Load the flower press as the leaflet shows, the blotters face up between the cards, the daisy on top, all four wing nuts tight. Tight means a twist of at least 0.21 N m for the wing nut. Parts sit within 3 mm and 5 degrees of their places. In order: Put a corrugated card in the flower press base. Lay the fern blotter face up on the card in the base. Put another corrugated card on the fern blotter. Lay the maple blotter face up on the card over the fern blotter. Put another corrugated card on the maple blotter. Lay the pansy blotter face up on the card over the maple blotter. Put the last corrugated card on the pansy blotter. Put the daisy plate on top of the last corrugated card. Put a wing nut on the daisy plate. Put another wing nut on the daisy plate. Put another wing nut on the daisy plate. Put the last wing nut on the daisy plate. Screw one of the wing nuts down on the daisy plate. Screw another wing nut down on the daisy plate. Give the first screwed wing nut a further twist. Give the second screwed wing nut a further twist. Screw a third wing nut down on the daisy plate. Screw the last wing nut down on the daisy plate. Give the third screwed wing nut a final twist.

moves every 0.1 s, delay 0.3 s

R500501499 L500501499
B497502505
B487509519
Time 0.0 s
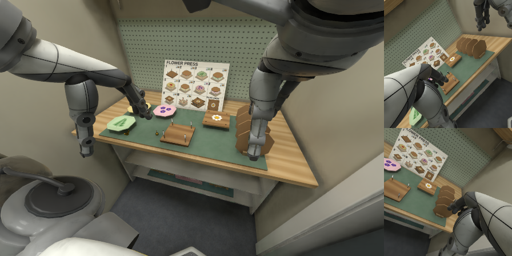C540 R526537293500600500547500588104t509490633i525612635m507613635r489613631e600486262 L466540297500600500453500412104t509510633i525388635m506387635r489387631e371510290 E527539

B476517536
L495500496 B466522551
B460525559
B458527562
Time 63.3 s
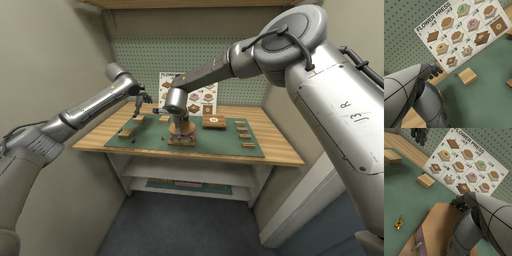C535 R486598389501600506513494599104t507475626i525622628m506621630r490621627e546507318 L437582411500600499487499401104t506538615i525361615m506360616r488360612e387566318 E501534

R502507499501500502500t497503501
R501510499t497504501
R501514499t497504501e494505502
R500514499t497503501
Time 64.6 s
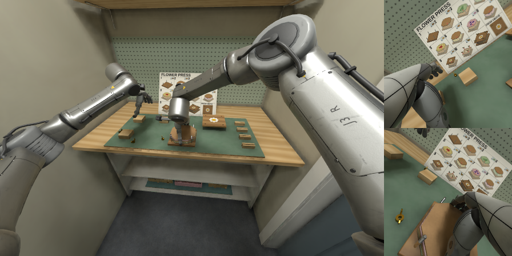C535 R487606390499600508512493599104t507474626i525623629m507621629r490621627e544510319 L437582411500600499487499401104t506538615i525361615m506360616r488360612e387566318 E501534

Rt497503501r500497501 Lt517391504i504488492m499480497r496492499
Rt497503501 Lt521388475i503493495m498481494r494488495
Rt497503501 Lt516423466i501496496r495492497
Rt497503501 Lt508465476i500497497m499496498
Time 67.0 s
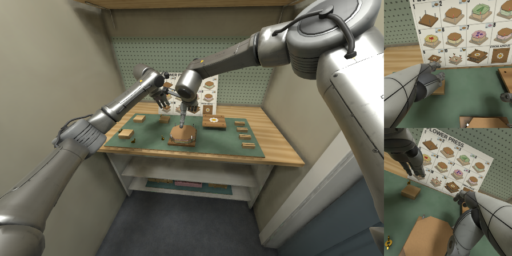C535 R496581393475597501535508593104t506461615i525639615m507640615r489640611e564503316 L475584417550584481526464410039t530396601i529345605m504335610r481344605e417567331 E501534

R540492526492520521500 L551492501489482482500e529499504
R541496526491520521500 L554491500489482482500
R541500524491520521500e529524502 L555491499489482483500
R541502522492519521500e527524501 L554492499490484484500
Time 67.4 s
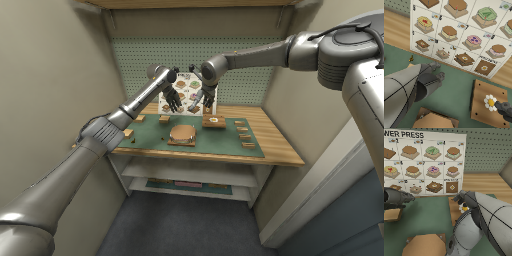C535 R511573404446584502555534576104t506461615i525639615m507640615r489640611e580510317 L498580418575564484536440429039t530396601i529345605m504335610r481344605e430567333 E501534

R540503520492520521500e526525500 L547493499492487486500
R539505517492520521500e525525499 L533496499494491491500
R536506513492519520500 L518498499497494495500
R533506509493518519500 L506499499
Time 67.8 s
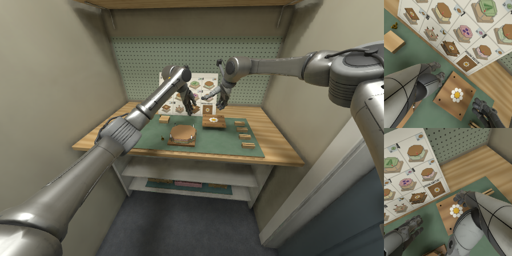C535 R528573414424564512559561552104t506461615i525639615m507640615r489640611e592521317 L521575418591542496534421448039t530396601i529345605m504335610r481344605e444568333 E501534

R525505506494514515500
R515503502496509510500
R506501500498505505500
R502500499
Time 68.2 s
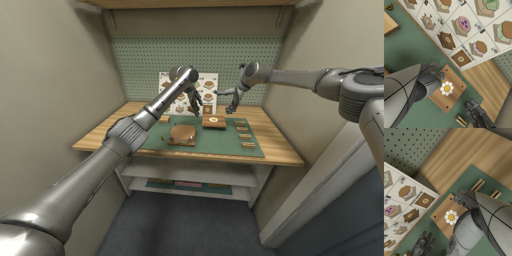C535 R542574420414543528550581530104t506461615i525639615m507640615r489640611e602529315 L526574418592538499533419452039t530396601i529345605m504335610r481344605e447568333 E501534

hold
hold
hold
hold
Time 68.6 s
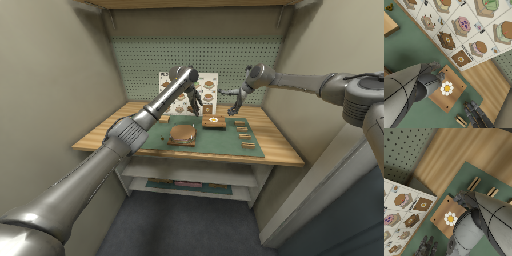C535 R544574420413540531548584526104t506461615i525639615m507640615r489640611e603530314 L526574418592538499533419452039t530396601i529345605m504335610r481344605e447568333 E501534

R499500499
R498500499 L498500498
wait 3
Rt500501500
Rt501515510i501503499m500502500
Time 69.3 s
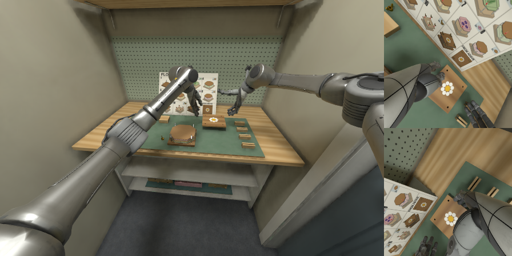C535 R544574420413540531548584526104t506461615i525639615m507640615r489640611e603530315 L526574418592538499533419452039t530396601i529345605m504335610r481344605e447568333 E501534

Rt506549521i502505498m499507501r499503500
Rt513591516i503512493m499519498r496508499
Rt520617486i503512492m498521496r494514496
Rt519595468m499515495r494512495
Rt511552471i501504496m499503500
Rm500501499r498502498
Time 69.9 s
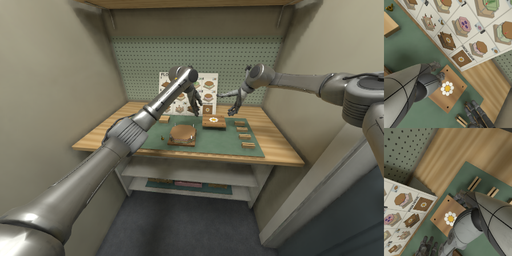C535 R544574420413540531548584526104t514527638i527648610m506655615r486646611e603530315 L526574418592538499533419452039t530396601i529345605m504335610r481344605e447568333 E501534

Rt502509491m500502499
R499501499 L500501499
R498505500500501500500 L502505501499498500500
R496511501 L505511503498496500500
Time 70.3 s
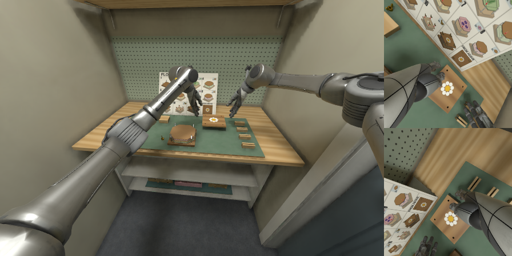C535 R544574420413540531548584526044t529600606i528655604m505664612r481656606e603530315 L526574418592538499533419452039t530396601i529345605m504335610r481344605e447568333 E501534

R494518502498502501500 L508516504497493500500
R492522502 L510519505496492500500
R490517501499501500500 L511516504497494500500
R489509500 L512511500
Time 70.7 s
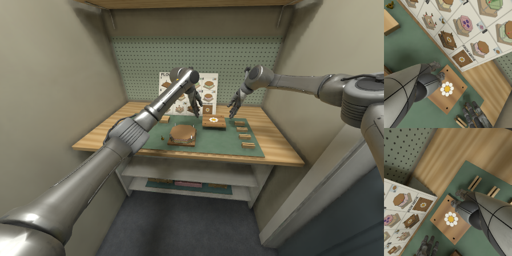C535 R543577421414540531548584526040t530605601i528655604m505666610r481656605e602532316 L527578420592538502535418455039t530396601i529345605m504335610r481344605e450569333 E501534

R489504500 L511505498
R490502500 L509502498500499500500
R493501500m500499501 L506500498
Rm500499501 L504500498
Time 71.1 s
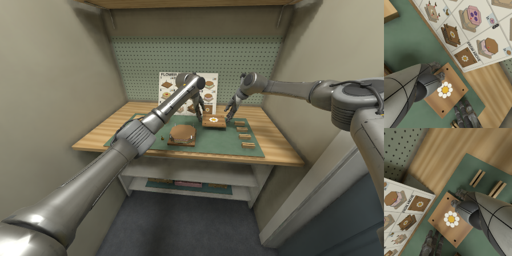C535 R539583422414540532548585523040t530605601i528655604m505666610r481656605e600535318 L532584421592539507538416461040t530396601i529345605m504335610r481344605e455570332 E501534

R497500499500500501500r500497503 Lr500502503
Rm500498502r500497504 Lm500503504
Rr500496504 Lr500503504
Lm500504505
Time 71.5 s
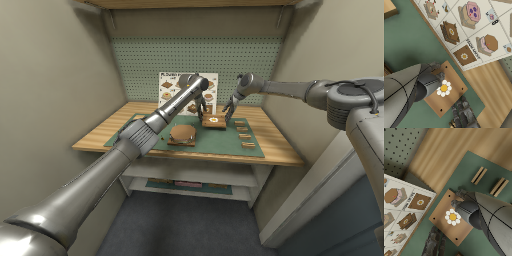C535 R537584422415541532549584523040t531605601i528655604m505668608r481659602e599534318 L534584421591540508540417461041t530396601i529345605m505332608r481342603e456569332 E501534

R497499499m499497503r499496505 Lm500503504r500504505
R497497499 L502497498
R496493499m499497503 L503493498m500504505r500504505
R496485499m500496504r500495506 L503486498m500505505r500505505
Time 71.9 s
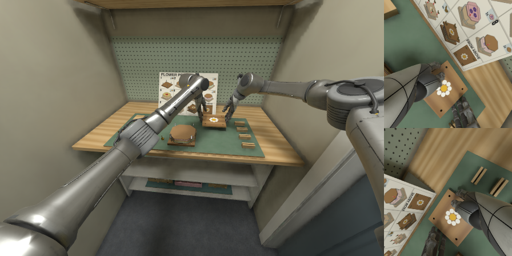C535 R537584422415541532549584523040t531605601i528655604m505667608r481658603e599534318 L534584421591540508540417462041t530396601i529345605m505333608r481342603e456569332 E501534

R495478498 L502478497
R490474495m500496504 L497475493
R484475490m500496505 L491475489r500505505
R474480482e498481496 L481481482m500505505
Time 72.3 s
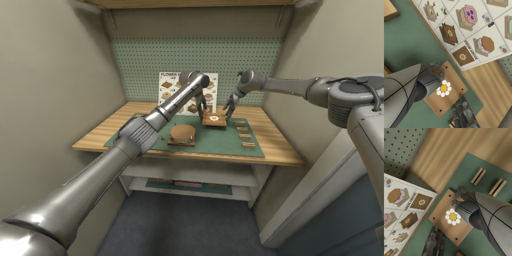C535 R537579422415541532549584523040t531605601i528655604m504667608r480659603e598531318 L534579421591540508540417462040t530396601i529345605m505333609r481342604e457566332 E501534

R465487476r500494507e498480494 L472488475m500505505r500505506
R459493471e497482495 L465494470e456526498
R457497469m500495506r501493508 L463498468m500505506
R456499468m500495506 L463499467m500506506r500506506
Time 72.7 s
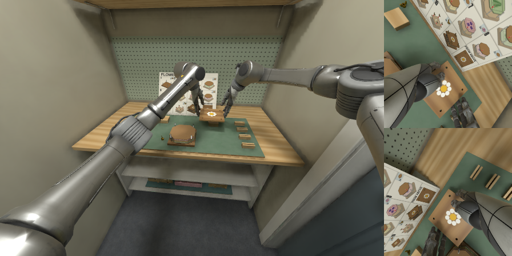C535 R528571416415541533549584523040t531605601i528655604m504667608r480659603e597523315 L525571415591541509541417461040t530396601i529345605m505334609r481342603e446570333 E501534

R456500468m500495506r501493508 L463500467r500506507
R455499467m500495506 L463500468m500506507r500506507
R455499468r500492508 L463500468m500506507r500506507
R458501470m500494506r500491509e481484499 L466502469
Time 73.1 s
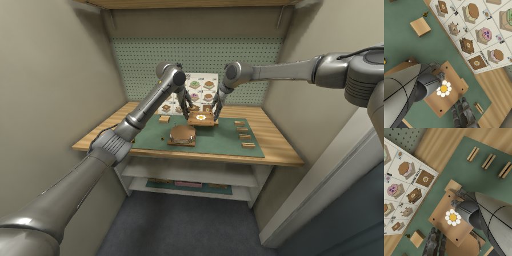C535 R511571403415542533550584523040t531605601i528655604m505666609r481658603e594515314 L508570402591541510541417462040t530396601i529345605m505334609r481343604e428581330 E501534

R463504473r500492508 L471505473
R472505480r500491509 L480507480e476512488
R480506487 L488507486m499506507r500507507e479505491
R488504493m499495506 L496505492e485500494
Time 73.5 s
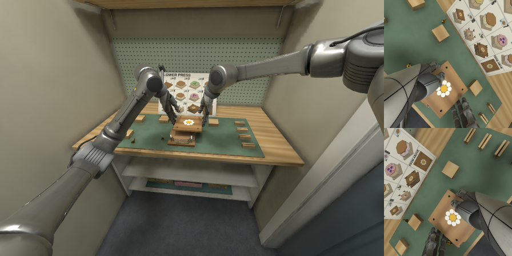C535 R495571391415542533550584523039t531605601i528655604m505666610r481657604e586507313 L492571390591541510541417462040t530396601i529345605m505334609r481342604e413588325 E501534

R492502496 L501502495m499507508r500508507e490497497
R495500498r500492509 Lm500507508r500508508
hold
Lr500508508
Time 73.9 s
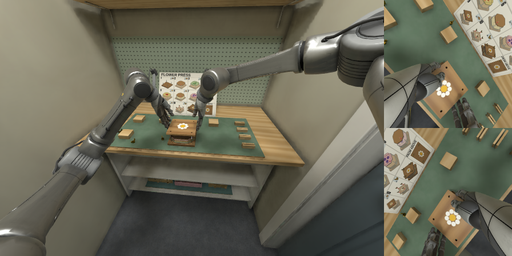C535 R491573388415542532550584522039t531605601i528655604m505666610r481657605e583505313 L487573387591541509541417461040t530396601i529345605m504334609r481343604e405588322 E501534

Rr500491509 Lr500508509
hold
R495500498502500503500 L504502497501501496500
R495502498 L504504497502501496500
R494504498502500503500m500495505r500491509 L504506497
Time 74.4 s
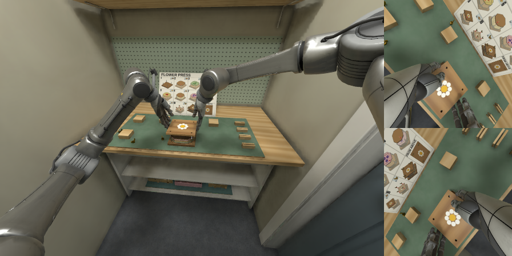C535 R491573388415542532550583522039t531605601i528655604m504666610r481657605e583505313 L487573387591541509541417461040t530396601i529345605m504334610r481343605e405588322 E501534

R495507498 L504508497m501506506
R495509499 L504510497500501496500r501508508
R496510499501499503500 L505510498
R496509499 L505510498m500507507
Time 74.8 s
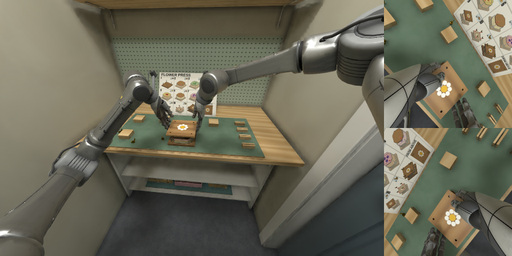C535 R490575387416542533551583524039t531605601i528655604m505665610r481657605e582505313 L487575386591540509541418460040t530396601i529345605m505334610r481343605e404590321 E501534

R496507499 L505508498
Rr500491509
R495501499 Lr500507508
hold
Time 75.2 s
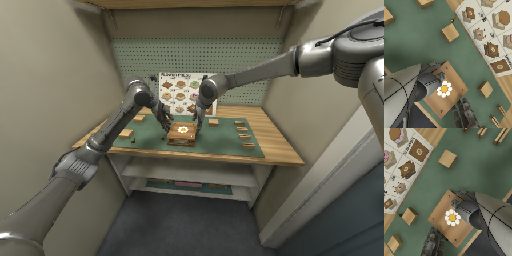C535 R491580387416543533551582524039t531605601i528655604m505665610r481656605e581506314 L487579386591540509540418460040t530396601i529345605m505335610r481344605e404593320 E501534

hold
R498499499 L501501498
R502498498 L498499498r499507507
R505492498r500492509 L495493498501501497500
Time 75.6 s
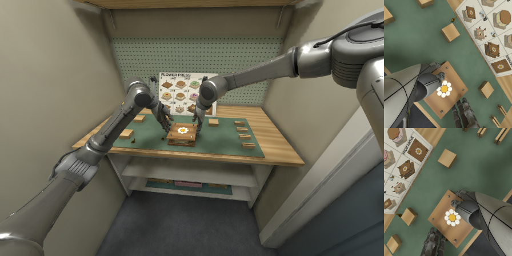C535 R490580387416543533551582524039t531605601i528655604m505665610r481656605e581506314 L487580386591540509540418460040t530396601i529345605m505335610r481343605e404593319 E501534

R508486497501498501500 L492487498502503500500m499505505r499506506
R512485494503492494500m500499501r500495505 L488485497504509505500r500504504
R515487492505485488500m500504497r500498501 L484487496507514511500m500498499r500499499
R516490491506481484500m500504495r500505495 L482491495510518516500m500494495r500494494
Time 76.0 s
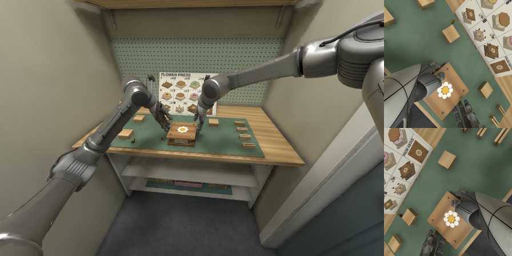C535 R493577387415542532551582526037t531605601i528655604m504661615r481651612e585506313 L484577386591540508539418458037t530396601i529345605m505340615r480349611e402591319 E501534

R515493490507480482500r500508492 L482493494511519517500m500494494r500494493e479467499
R512495492506484485500r500507493 L486495495508515513500r501496495e481471498
R507497494503490490500m500499500 L491497496505510508500m500497497e491484499
R504500497501495495500m500499500 L496499498503505504500m500497496r500499499
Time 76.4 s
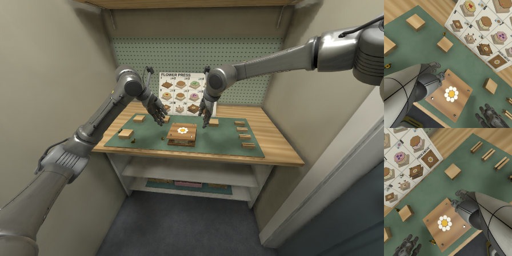C535 R500573382421559515558567546038t531605601i528655604m505663614r481653609e588503309 L476573384581558493542434437039t530396601i529345605m504335612r480346608e395580320 E501534

Rm500504495 Lm500498497
hold
hold
hold
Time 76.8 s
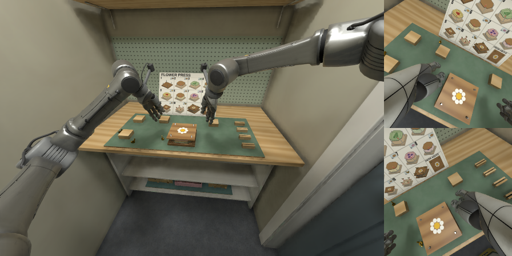C535 R502572381426566509560560554036t531605601i528655604m505659618r481656606e588502309 L474573383576564489540441430040t530396601i529345605m504334609r481344605e393576320 E501534

hold
R501500499 L501501499
hold
R501501499
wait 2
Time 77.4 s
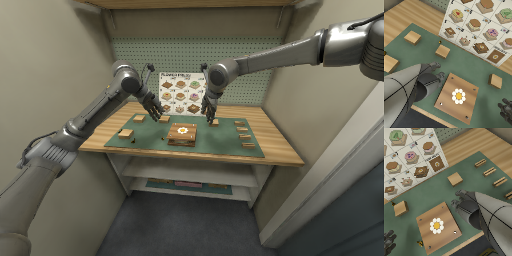C535 R502572381426566509560560554038t531605601i528655604m505662615r481656606e589502309 L474573383576564489540441430040t530396601i529345605m504334610r481344605e393576320 E501534

B501500501
B506499504
B516497511
B527496518
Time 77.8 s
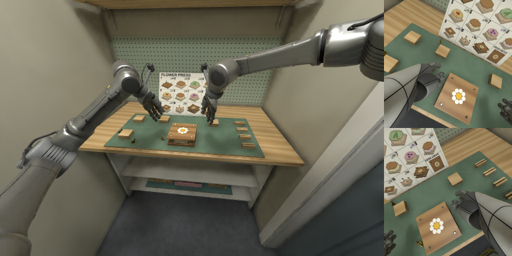C535 R502573381426566509560560554038t531605601i528655604m505662615r481656606e589502309 L474573383576564489540441430040t530396601i529345605m504334610r481344605e393576320 E501534

B536495524
B542494527
B544493529
B543493529
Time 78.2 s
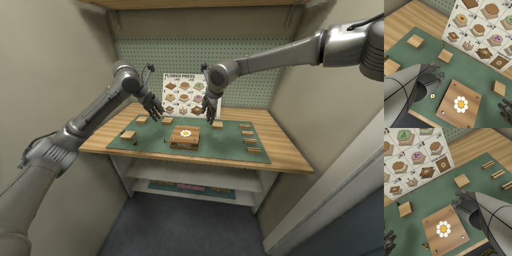C535 R502573381425566509560560554038t531605601i528655604m505662615r481656606e589502309 L474573384576564489540441430040t530396601i529345605m504334610r481344605e393576320 E501534

B539494526
B532495521
B522497515
B510498507
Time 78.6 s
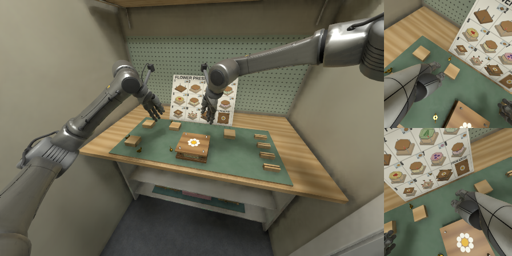C535 R502573381426566509560560554038t531605601i528655604m505662615r481656606e589502308 L474573383576564489540440430040t530396601i529345605m504334610r481344605e393576319 E501534

hold
hold
hold
hold
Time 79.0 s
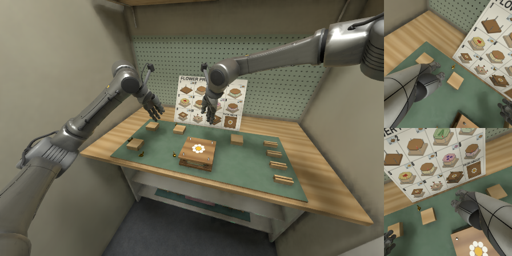C535 R502572380426566509560560554038t531605601i528655604m505662615r481656606e589502308 L474573383576564489540440430040t530396601i529345605m504334610r481344605e393576319 E501534

Lt500501502i500501501m500501501
Lt496516516i497508509m500517514r500505505
Lt489551533i493518518m499567526r502539523
R500500499 L500500499t483587533i490534525m501606497r506591513
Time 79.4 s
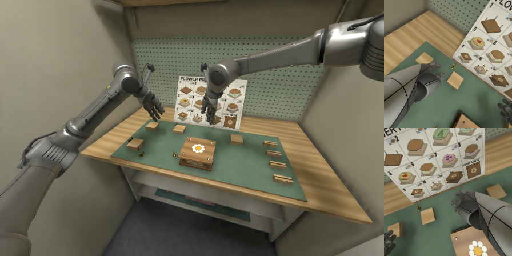C535 R502573381426566509560560554038t531605601i528655604m505662615r481656606e589502309 L474573383576564489540440430040t530396601i529345605m504334610r481344605e393576320 E501534

Lt483596517i491535521m502595458r508603468
Lt489568501m503551450r506570446
Lt495536495r503523457
Lm501503492
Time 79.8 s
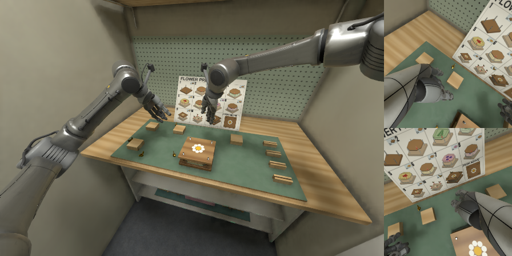C535 R502572381426566509560560554038t531605601i528655604m505662615r481656606e589502309 L474573383576564489540440430050t514475638i519377630m505440613r486434618e393576320 E501534

Lm500500495r500500494
R503500500501499499500 L500501500501501500500t501496501i500503501
R509499501502497496500 L501502502503505501500t502491501i500506501
R518498504504494491500 L501505506506510503500t502489501i500509501m500500499
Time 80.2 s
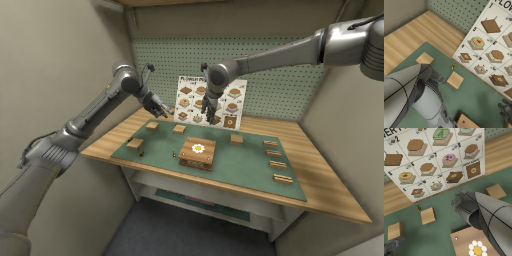C535 R502572381426566509560560554038t531605601i528655604m505662615r481656606e589502309 L474573383576564489540441430073t509510633i517388634m507453583r489457574e393576320 E501534

R530496508508490485500 L502507511510516505500t502490500i500510500
R540495511511487481500 L502509514513521506500t502491499i500510500
R544495512511485478500 L503510515515524507500t502491496i500510498
R546496512511484477500e507490489 L503511516516525507500t502490492i499510494
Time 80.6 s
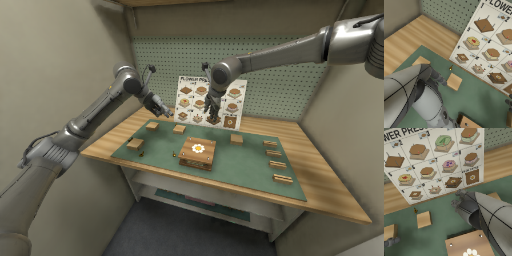C535 R511572383434575507561548563038t531605601i528655604m505662615r481656606e591500307 L474575386571569484531449420057t511498634i517398636m507453580r489457572e394576320 E501534

R545496512512485477500 L502511516515524507500t503490490i500510491
R545497512512485477500 L502511516515524507500t502490491i500510490
R545498511512484477500 L503511516516525506500t502490496i501510494
R543499510511485478500m500499500 L504512515516525506500t502492498i501510497
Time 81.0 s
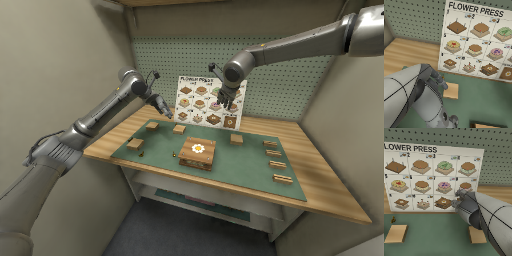C535 R531570388461591509555516582038t531605601i528655604m505662615r481656606e595496302 L475580393555580476502470405037t513485627i516412630m507453580r489457572e396576321 E501534

R537499509510488480500m500504495 L503512515516525507500i501510500
R529499506508491485500 L503511515516525507500i500505500
R516500503505495492500e502497496 L503512514516525507500t500497500i500504500
R507501501502498496500 L503512514516524507500t500496501
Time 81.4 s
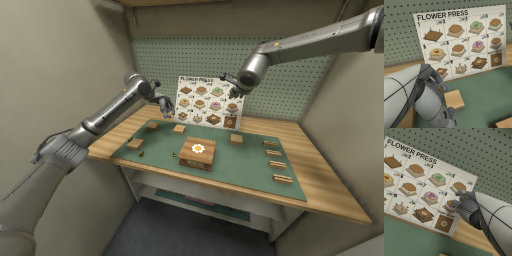C535 R551570393489598518535487593037t531605601i528655604m505660617r481656606e600495297 L475585400538590478467491406020t515475622i517425624m507453580r489457572e400576323 E501534

R501500500m500499500 L502512514515524507500
L502512514515525507500t500499500i500502500
Rm500499500 L502512514516525507500t500496499i501505499m500500498r500499498
Rm500506493 L502512514516525507500t500498500i500501500m499500500r500500499
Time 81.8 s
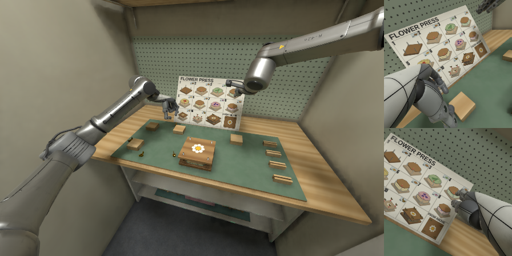C535 R556570395496598522529480594038t531605601i528655604m505662614r481656606e601494296 L476591407521597488435505425015t516471623i518428624m507453580r489457572e405575326 E501534

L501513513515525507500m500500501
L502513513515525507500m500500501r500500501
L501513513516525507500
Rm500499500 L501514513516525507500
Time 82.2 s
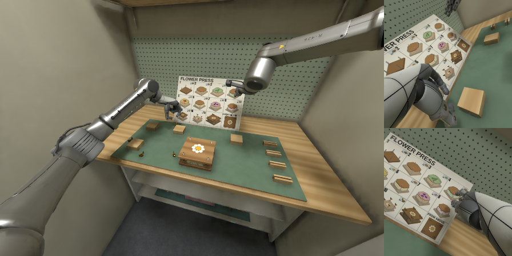C535 R556570395496598522529480594037t531605601i528655604m505662615r481656606e601494295 L476596415510599505410511457011t516469622i518430624m506453580r489457571e412574328 E501534

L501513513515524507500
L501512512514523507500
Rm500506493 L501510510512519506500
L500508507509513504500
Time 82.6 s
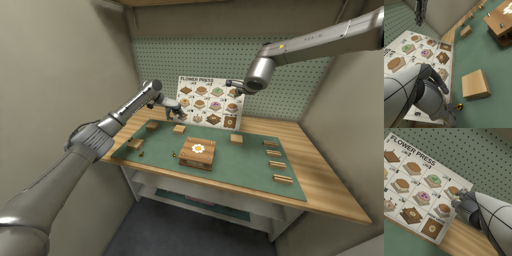C535 R556570395496598522529480594036t531605601i528655604m505660617r481656606e601494295 L477602422506597525400508496012t516469623i518429624m507453580r489456571e420571331 E501534

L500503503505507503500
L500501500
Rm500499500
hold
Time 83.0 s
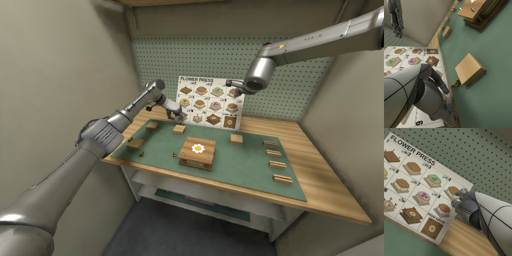C535 R556570395496598522529480594038t531605601i528655604m505663614r481656606e601494295 L477605426507593536402501518012t516469623i518429624m507453580r489456571e427568333 E501534

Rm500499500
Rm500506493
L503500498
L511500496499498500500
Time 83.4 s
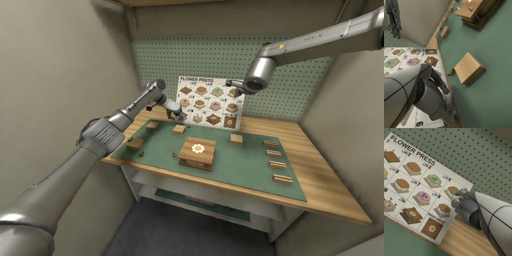C535 R556570395496598522529480594036t531605601i528655604m505659618r481656606e601494295 L477605426506593536402500518012t516469623i518429624m507453580r489456571e427568333 E501534

L523499492498496500500
Rm500499500 L537499488496493500500
L542500487495492500500
Rm500499500 L534501490497494500500e512501502
